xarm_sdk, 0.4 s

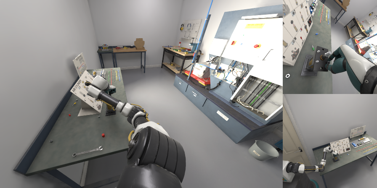R 435 -626 1039, 0 -3 -100, 17 -98 3, 3, tips 15 34 125, 16 59 127, 7 44 69, -10 42 61, -21 41 56. Base. Head -74 35. Camera 22 -91 1510, 21 -79 -58, -96 -27 1
arm.set_servo_cartesian([434.5, -625.5, 1038.6, 178.3, 0.2, 9.8])
arm.set_gripper_position(24)
arm.move_thumb(15.3, 33.7, 124.9)
arm.move_index(16.0, 58.5, 126.6)
arm.move_middle(6.6, 44.3, 69.4)
arm.move_ring(-10.1, 42.1, 61.5)
arm.move_little(-21.4, 40.9, 55.8)
base.move(0.0, 0.0, 0.0)
head.move(-74.5, 34.8)

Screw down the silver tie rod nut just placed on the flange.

arm.set_servo_cartesian([434.6, -625.5, 1038.5, 178.4, 0.2, 9.8])
arm.set_gripper_position(53)
arm.move_thumb(7.2, 32.4, 124.0)
arm.move_index(22.7, 59.8, 125.7)
arm.move_middle(6.6, 44.2, 68.5)
arm.move_ring(-10.1, 42.0, 61.6)
arm.move_little(-21.7, 40.9, 55.0)
head.move(-74.4, 34.9)
